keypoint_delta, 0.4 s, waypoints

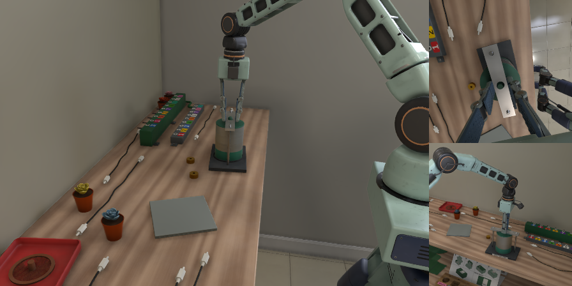R 66 377 1092, 0 100 -1, 100 0 -6, 29. Base. Camera 1391, 1 40 92, 100 -3 0

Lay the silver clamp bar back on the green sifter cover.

R499504499509499502492499502 B500500500
